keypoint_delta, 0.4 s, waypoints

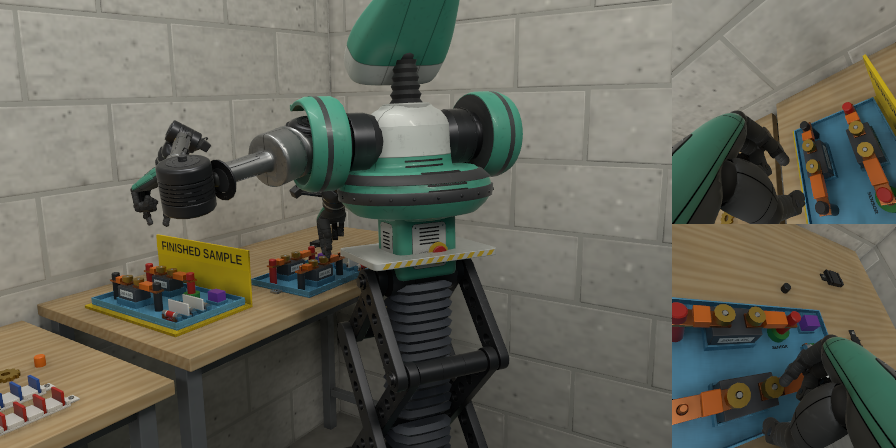R -38 410 1634, 0 100 -9, -19 9 98, 22, tips 15 21 124, 15 73 126, 6 43 74, -10 40 66, -21 39 60. L -427 277 1448, 0 100 0, 92 0 -40, 17, tips 15 -24 124, 15 -69 125, 7 -44 74, -10 -40 66, -22 -39 59. Base. Camera 502, -1 20 98, 100 3 0

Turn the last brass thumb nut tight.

R498501501513503525482497501t500500500i499501500m500500500r500500500l500500500 L500500500504500498496500502t500500500i500500501m499500500r500500500l500500500
